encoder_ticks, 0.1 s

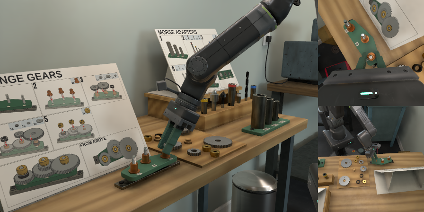R joints -15 33 96 21 27 143, 576 108 51, 38 26 -88, 57 -82 0, 27. Torso joints 391. Camera 374 917 365, 25 -94 -23, -97 -26 0
1883,2423,3136,2287,2350,3676,27,391

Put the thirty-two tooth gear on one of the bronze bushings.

1884,2393,3128,2260,2387,3707,27,391
